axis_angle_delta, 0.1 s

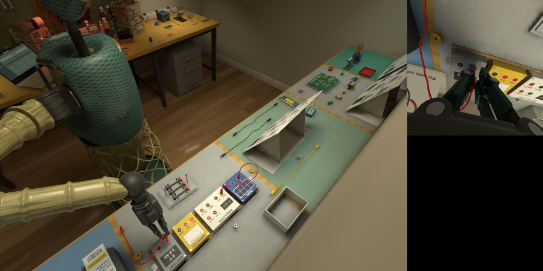R 692 -198 96, 42 -3 -91, 9 100 1, 11. Base. Camera 1012 -269 893, -49 48 -73, 73 68 -3

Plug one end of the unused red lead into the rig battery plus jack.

position: 0.0 -0.1 -0.5; rotation: -0.98 0.07 0.19 0.6; gripper: 0.0
base: 0.0 0.0 0.0
